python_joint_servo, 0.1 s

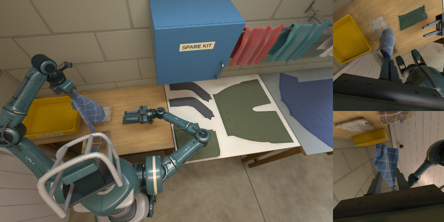R joints 88 61 -97 112 2 39 -101, 417 -62 218, 0 100 -4, -100 0 -1, 36. L joints 147 22 -113 63 137 -116 6, 424 167 454, -1 1 -100, -57 -82 0, 2. Torso joints 322. Base. Camera -44 -245 1080, 48 -6 -87, -9 -100 2
right.servo_j([1.530, 1.067, -1.691, 1.962, 0.037, 0.674, -1.759])
right.gripper.move(0.036)
left.servo_j([2.570, 0.385, -1.970, 1.098, 2.386, -2.023, 0.101])
left.gripper.move(0.002)
torso.move(0.322)
base.move(0.000, 0.000, 0.000)

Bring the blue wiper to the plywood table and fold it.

left.servo_j([2.570, 0.385, -1.970, 1.098, 2.386, -2.023, 0.099])
left.gripper.move(0.000)
